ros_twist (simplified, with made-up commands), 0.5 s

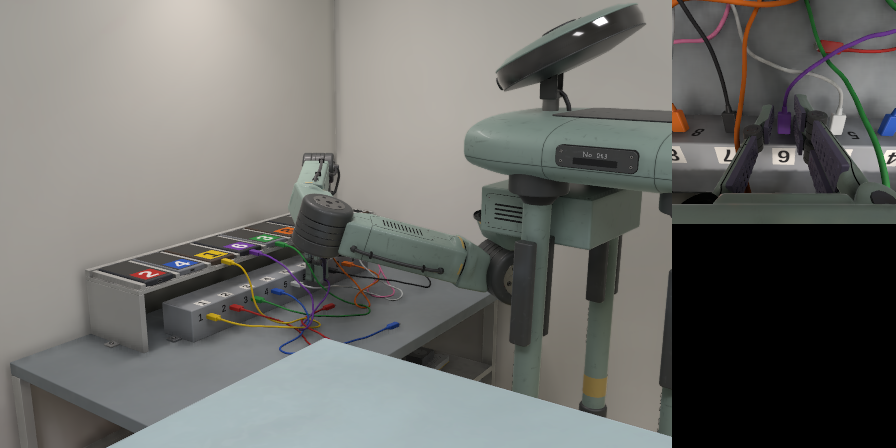R 707 19 59, 2 0 -100, -12 99 0, 23. Base. Camera -457 1178 570, 67 -70 -23, -73 -69 -2

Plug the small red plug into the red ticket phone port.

twist: {linear: {x: -0.022, y: -0.003, z: 0.060}, angular: {x: 0.00, y: 0.00, z: 0.00}}
gripper: {position: 0.020}
cmd_vel: {linear: {x: 0.000, y: 0.000}, angular: {z: 0.000}}
